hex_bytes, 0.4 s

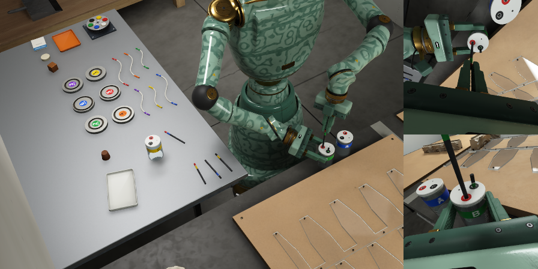R 319 1470 1180, 88 26 -40, -42 0 -91, 55. L 312 1346 1188, -16 97 -20, 82 2 -57, 5. Camera 1468, -6 75 66, 100 8 0

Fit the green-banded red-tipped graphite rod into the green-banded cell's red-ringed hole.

80080080080080080096E8737FC9E5800800800FF1
